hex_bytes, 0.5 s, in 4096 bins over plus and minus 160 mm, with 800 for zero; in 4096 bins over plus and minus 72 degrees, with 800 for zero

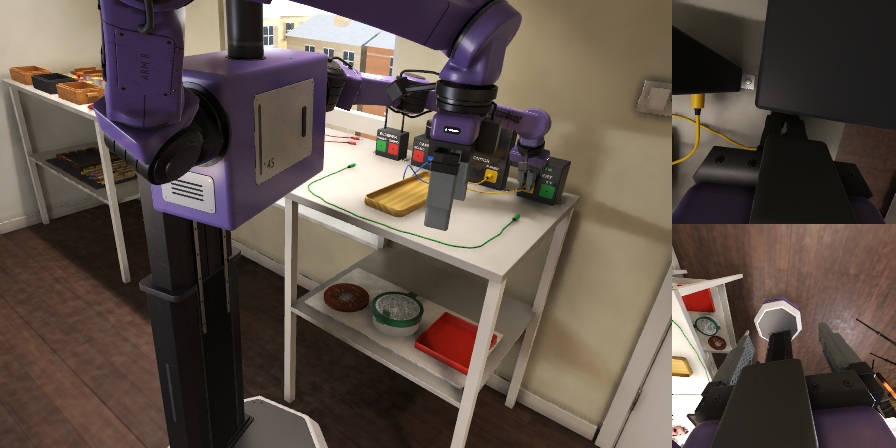R 156 243 562, 0 100 0, -42 0 -91, 94. L 580 487 1291, 23 93 29, 77 1 -63, 13. Base. Camera 537, 2 45 89, 100 -5 0

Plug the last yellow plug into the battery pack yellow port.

7FF80480080080080000083380280F7FC8147FDFFD800800800
